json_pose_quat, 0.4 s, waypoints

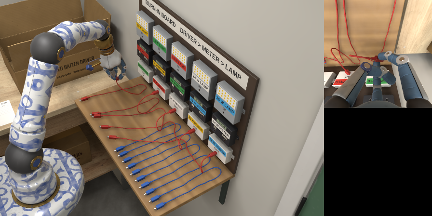R 515 281 96, 21 0 -98, 52 85 11, 18, tips 0 28 99, 11 2 143, -11 3 144. Base. Camera 25 -831 1053, 40 61 -68, 85 -53 2
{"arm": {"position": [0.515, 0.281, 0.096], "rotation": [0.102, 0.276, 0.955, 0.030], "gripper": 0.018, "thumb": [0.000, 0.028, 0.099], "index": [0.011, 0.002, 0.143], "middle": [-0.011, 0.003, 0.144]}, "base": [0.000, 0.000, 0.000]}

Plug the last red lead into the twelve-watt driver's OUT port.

{"arm": {"position": [0.569, 0.277, 0.080], "rotation": [0.179, 0.600, 0.766, 0.142], "gripper": 0.003, "index": [-0.003, 0.000, 0.136], "middle": [0.003, 0.001, 0.136]}}
